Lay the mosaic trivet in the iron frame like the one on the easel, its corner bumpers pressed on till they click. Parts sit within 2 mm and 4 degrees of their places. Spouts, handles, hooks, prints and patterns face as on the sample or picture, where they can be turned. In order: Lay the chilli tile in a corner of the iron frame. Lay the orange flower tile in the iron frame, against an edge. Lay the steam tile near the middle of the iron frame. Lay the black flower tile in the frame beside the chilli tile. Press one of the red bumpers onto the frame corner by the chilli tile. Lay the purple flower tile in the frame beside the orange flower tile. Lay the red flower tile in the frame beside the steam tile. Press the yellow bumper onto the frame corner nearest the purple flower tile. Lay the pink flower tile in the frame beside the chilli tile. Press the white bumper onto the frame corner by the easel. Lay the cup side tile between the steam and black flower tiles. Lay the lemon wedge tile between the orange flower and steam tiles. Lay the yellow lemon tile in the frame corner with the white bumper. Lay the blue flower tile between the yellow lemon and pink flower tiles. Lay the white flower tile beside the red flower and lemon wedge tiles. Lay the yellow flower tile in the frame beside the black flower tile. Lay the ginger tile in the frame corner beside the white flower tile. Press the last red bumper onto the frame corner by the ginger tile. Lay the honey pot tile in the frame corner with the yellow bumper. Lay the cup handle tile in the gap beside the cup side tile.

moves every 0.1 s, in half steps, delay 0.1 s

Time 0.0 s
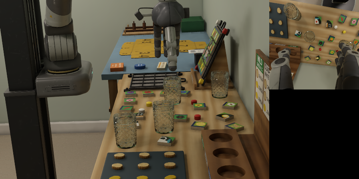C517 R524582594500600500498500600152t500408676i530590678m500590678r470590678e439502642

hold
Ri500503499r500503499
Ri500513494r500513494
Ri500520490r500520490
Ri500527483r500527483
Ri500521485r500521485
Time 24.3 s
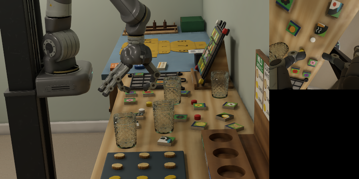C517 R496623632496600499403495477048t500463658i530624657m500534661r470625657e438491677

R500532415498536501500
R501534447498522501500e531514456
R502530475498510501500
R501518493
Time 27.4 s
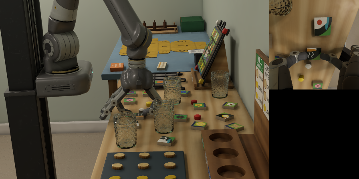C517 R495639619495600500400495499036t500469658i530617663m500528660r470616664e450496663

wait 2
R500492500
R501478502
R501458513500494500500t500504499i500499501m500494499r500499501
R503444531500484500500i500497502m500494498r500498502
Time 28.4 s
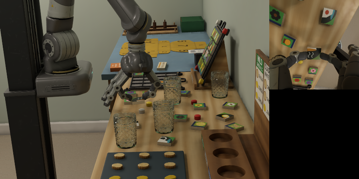C517 R497626635496600500405496468035t500469658i530612667m500528660r470611667e438491677

R507500600506426499500t500508497i500496502m500488495r500497502
R506500593506426499500i500496502r500496503
R507500585506426499500i500497502m500487494r500496503
R508500577505426498500t500509496i500497502m500486494r500496503
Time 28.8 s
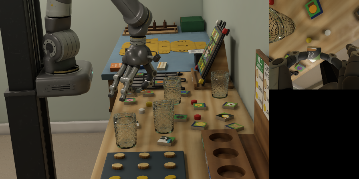C517 R498626656496600500438497422035t500469658i530607669m500528661r470608670e433490684

R509500570505426498500i500496502m500485494r500496502
R509500564505426498500t500510496i500496502m500484493
R509500560505426498500i500496502r500497502
R509500555505426498500t500511495i500496502m500483492r500496502
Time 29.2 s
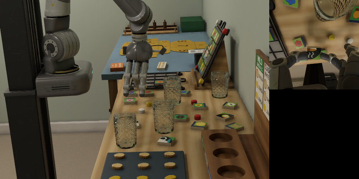C517 R500626671497600501490501400035t500469658i530603672m500528661r470603672e432489687

R510500552505426498500
R511500550505426498500t500512494i500496502m500481491r500496502
R512500547505426498500i500496502r500496502
R514500546504426498500
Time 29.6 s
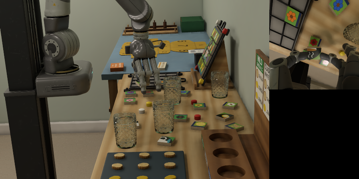C517 R502626683498600503546503411035t500469658i530598674m500528661r470598675e432489688

R516498546503426497500
R516498546505426496500i500498501r500498501
R516500546505426496500
R518500547503426497500
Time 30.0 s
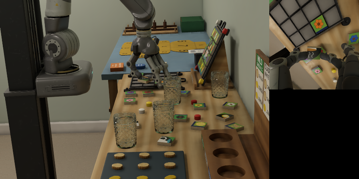C517 R505626693498600504587503451035t500469658i530596675m500528661r470596676e435490688

R520500546503428497500
R520500546502426495500
R520500546502426495500
R522500549503426497500
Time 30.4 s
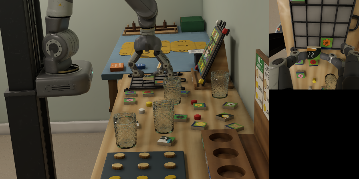C517 R510626704499600504600501506035t500469658i530595676m500528661r470595676e439490688

R524500549503426497500
R524500549504426494500e528506490
R522498549504426494500
R524498549502426495500
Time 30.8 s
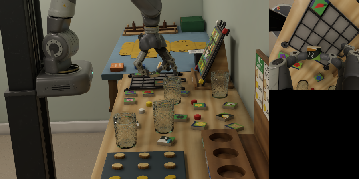C517 R516626716499600506576497564035t500469658i530595676m500528661r470595676e446492686

R523500551502426495500
R523500551502428495500
R523504547501432493500
R521510543501436493500
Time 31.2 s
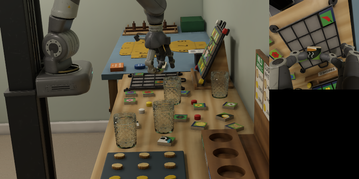C517 R520626726500600506536494593035t500469658i530595676m500528661r470595676e454494685

R516518532500452496500
R508526518501474497500
R503522507502490499500
R500510500
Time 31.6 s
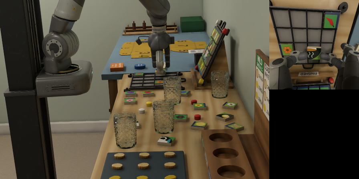C517 R523631732500600507507493600035t500469658i530595676m500528661r470595676e462497685

hold
hold
hold
hold
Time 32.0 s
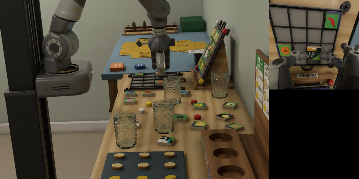C517 R523631732500600507506493600035t500469658i530595676m500528661r470595676e462497684

R498504501497498499500
R496512502496496500500
R496518502
R498518501498498501500
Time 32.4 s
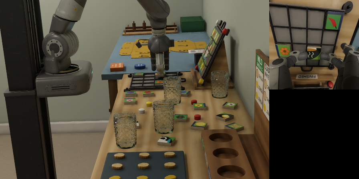C517 R522634732500600505504495600035t500469658i530595676m500528661r470595676e463498685

R500510500
R500502500
hold
R500500500
